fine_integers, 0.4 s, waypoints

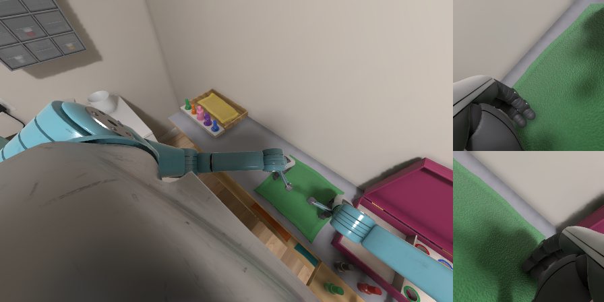R 469 -111 -8, 0 0 -100, 99 -14 0, 50, tips 15 14 125, 21 79 126, 4 79 125. L 478 97 -9, 0 0 -100, -99 12 0, 50, tips 15 -14 124, 21 -79 125, 4 -79 125. Base. Camera 100 51 583, 41 41 -82, 71 -71 0
46921,-11106,-846,23678,20626,-7,5005,1472,1417,12462,2118,7904,12573,447,7940,12498,47809,9741,-871,-20867,23432,-30,4960,1484,-1434,12443,2131,-7902,12533,412,-7887,12487,0,0,0

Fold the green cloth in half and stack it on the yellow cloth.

46913,-10968,-965,23686,20637,-30,3837,1472,2118,12461,2118,7406,12573,447,7542,12597,47800,9883,-970,-20869,23441,-17,3808,1482,-2138,12442,2129,-7404,12533,412,-7490,12487,2,7,0
